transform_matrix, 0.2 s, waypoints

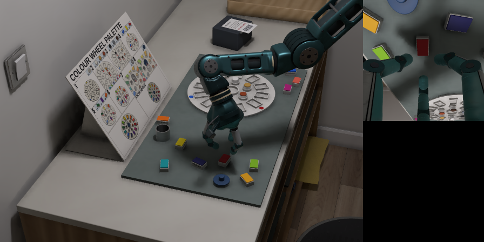R 453 275 66, -2 -14 -99, 78 -63 7, 42, tips 0 -30 152, 25 15 152, -25 15 153. Base. Camera 104 1583 1121, 28 -76 -58, -94 -33 -3
matrix: 0.630 0.777 -0.022 0.453 0.767 -0.626 -0.139 0.275 -0.121 0.071 -0.990 0.066; gripper: 0.042; thumb: 0.000 -0.030 0.152; index: 0.025 0.015 0.152; middle: -0.025 0.015 0.153
base: 0.000 0.000 0.000

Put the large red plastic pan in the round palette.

matrix: 0.626 0.779 -0.021 0.453 0.770 -0.623 -0.138 0.275 -0.120 0.071 -0.990 0.057; index: 0.024 0.015 0.152; middle: -0.026 0.015 0.153
